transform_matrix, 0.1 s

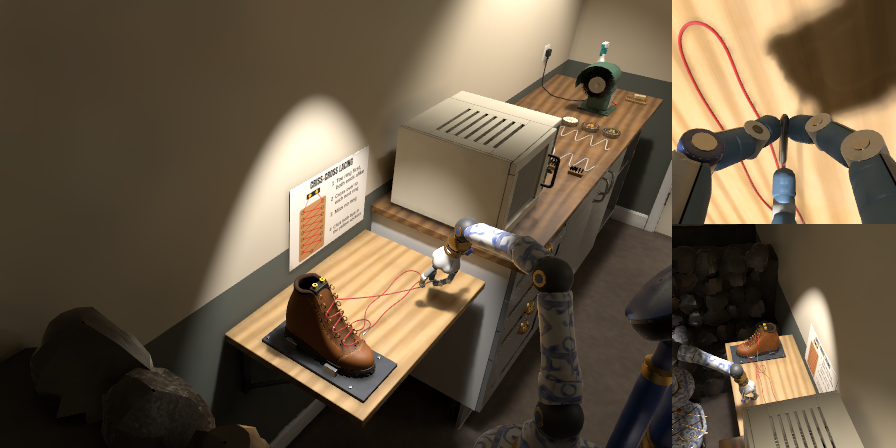R 521 -349 878, 33 -10 -94, -50 82 -27, 25, tips 0 -10 147, 9 5 147, -35 20 147. Base. Camera 121 1125 2038, 38 -75 -54, -87 -48 5
matrix: -0.800 -0.504 0.327 0.521 -0.560 0.822 -0.103 -0.349 -0.217 -0.265 -0.940 0.878; gripper: 0.025; thumb: 0.000 -0.010 0.147; index: 0.009 0.005 0.147; middle: -0.035 0.020 0.147
base: 0.000 0.000 0.000

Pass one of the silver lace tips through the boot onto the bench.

matrix: -0.840 -0.487 0.240 0.517 -0.524 0.842 -0.124 -0.361 -0.141 -0.230 -0.963 0.874; gripper: 0.010; thumb: 0.000 -0.008 0.146; index: 0.007 0.002 0.145
